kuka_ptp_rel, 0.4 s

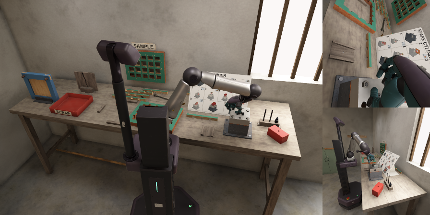R joints 64 35 -21 74 44 95 -142, 272 -439 168, 14 -11 -98, 64 77 0, 13, tips 17 27 107, 18 68 108, 6 44 74, -10 40 66, -21 39 60. Torso joints 593. Base. Camera -972 -184 1055, 81 13 -57, 12 -99 -5

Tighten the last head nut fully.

PTP_REL {A1 0.26, A2 1.49, A3 0.52, A4 1.65, A5 -0.11, A6 -2.24, A7 -2.24}
GRIP(13.1)
